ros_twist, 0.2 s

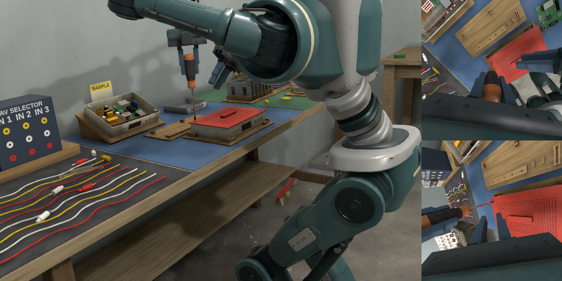R 389 -10 148, 16 67 -73, 1 -74 -67, 21. L 415 72 202, 0 0 -100, -74 -68 0, 29. Base. Camera -394 969 376, 61 -73 -31, -78 -62 -8

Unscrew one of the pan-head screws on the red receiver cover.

right_twist: {linear: {x: 0.000, y: 0.000, z: 0.000}, angular: {x: 0.00, y: 0.00, z: 0.00}}
right_gripper: {position: 0.021}
left_twist: {linear: {x: 0.004, y: 0.006, z: 0.000}, angular: {x: 0.03, y: 0.01, z: 2.26}}
left_gripper: {position: 0.000}
cmd_vel: {linear: {x: 0.000, y: 0.000}, angular: {z: 0.00}}
